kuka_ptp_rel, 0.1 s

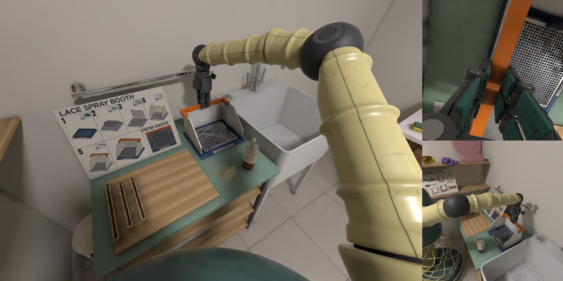R joints 115 4 55 65 -52 -75 103, 888 100 159, 0 0 -100, -83 -56 0, 16. Torso joints 525. Base. Camera 133 6 599, 73 5 -68, 7 -100 0

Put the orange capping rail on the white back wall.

GRIP(39.5)
